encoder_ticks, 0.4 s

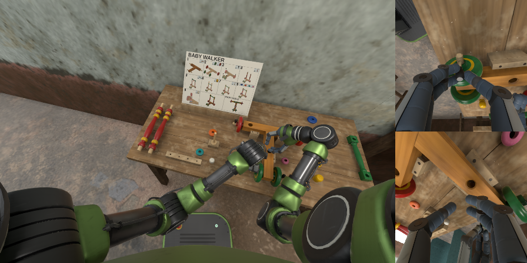R joints 37 6 110 54 -100 132, 467 -357 137, 4 31 -95, -83 -52 -21, 16, tips 0 -17 146, 12 16 147, -12 16 147. L joints -58 17 93 -7 -68 -146, 372 -276 114, -14 -24 -96, 87 -50 0, 6, tips 0 12 145, 12 -11 147, -12 -11 146. Torso joints 589. Base. Head 0 57. Camera 102 -2 841, 54 0 -84, 0 -100 0
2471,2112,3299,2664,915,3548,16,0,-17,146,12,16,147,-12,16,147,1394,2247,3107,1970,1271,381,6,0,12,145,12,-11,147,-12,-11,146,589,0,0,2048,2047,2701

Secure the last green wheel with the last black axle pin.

2471,2112,3299,2664,915,3548,16,0,-17,146,12,16,147,-12,15,147,1392,2241,3092,1968,1293,385,0,0,6,142,12,-5,144,-12,-6,144,589,0,0,2048,2048,2701
